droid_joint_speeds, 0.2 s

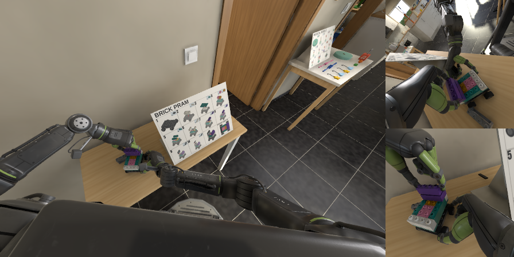R joints 30 -5 -88 80 -14 -43 115, 314 281 790, -9 72 -68, 99 12 0, 55, tips 17 1 124, 16 97 125, 6 44 73, -10 41 64, -21 39 58. L joints -7 69 -6 109 100 -67 -75, 339 331 876, 9 1 -100, -10 100 0, 37, tips 15 -12 124, 14 -84 125, 7 -45 63, -10 -43 56, -22 -42 51. Torso joints 464. Base. Camera 94 10 1424, 59 6 -81, 11 -99 0

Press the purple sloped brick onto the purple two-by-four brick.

[0.00, 0.00, 0.00, 0.01, 0.00, 0.00, 0.00, 0.59, -0.003, 0.032, 0.004, -0.002, -0.041, 0.005, 0.000, 0.000, -0.016, 0.000, 0.000, -0.012, 0.000, 0.000, -0.011, 0.05, -0.03, -0.06, 0.03, -0.06, 0.01, 0.06, 0.77, 0.000, 0.000, 0.000, 0.000, 0.000, 0.000, 0.000, 0.000, 0.000, 0.000, 0.000, 0.000, 0.000, 0.000, 0.000, 0.000, 0.000, 0.000, 0.00]
